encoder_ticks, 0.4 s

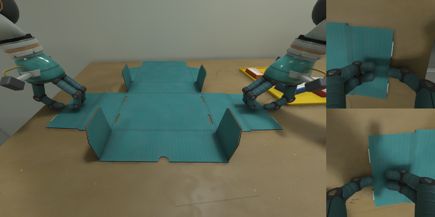R joints 71 68 -77 95 89 -64 -48, 469 -276 3, 0 14 -99, 1 99 14, 22, tips 0 -21 130, 12 18 131, -12 18 131. L joints 65 65 -67 95 85 -71 -48, 471 270 5, 0 -13 -99, 0 99 -13, 23, tips 0 22 130, 12 -18 130, -12 -18 130. Torso joints 474. Base. Head 0 40. Camera 193 0 235, 77 0 -64, 0 -100 0
2856,2821,1168,3134,3063,1320,1505,22,0,-21,130,12,18,131,-12,18,131,2786,2790,1285,3124,3015,1245,1501,23,0,22,130,12,-18,130,-12,-18,130,474,0,0,2048,2047,2504

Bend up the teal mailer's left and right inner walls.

2880,2835,1182,3163,3077,1293,1522,9,0,-17,129,12,18,131,-12,18,131,2824,2806,1278,3149,3041,1227,1519,8,0,17,128,12,-18,131,-12,-18,131,473,0,0,2048,2047,2504
